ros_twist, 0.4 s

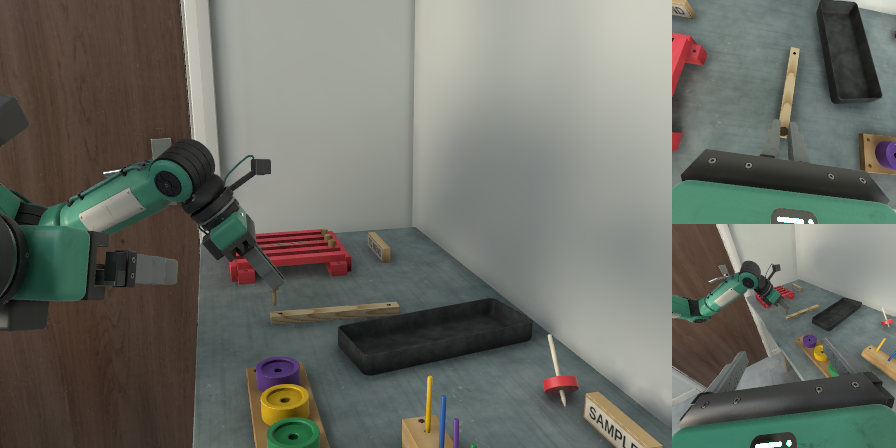R 439 -164 221, 48 79 -37, 86 -51 3, 110. L 656 171 71, 57 -9 -82, -16 -99 0, 12. Base. Camera 479 -686 386, 30 92 -26, 95 -31 -2

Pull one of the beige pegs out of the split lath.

right_twist: {linear: {x: 0.000, y: 0.000, z: 0.000}, angular: {x: 0.00, y: 0.00, z: 0.00}}
right_gripper: {position: 0.110}
left_twist: {linear: {x: 0.001, y: 0.004, z: 0.000}, angular: {x: 0.00, y: 0.00, z: 0.00}}
left_gripper: {position: 0.000}
cmd_vel: {linear: {x: 0.000, y: 0.000}, angular: {z: 0.000}}
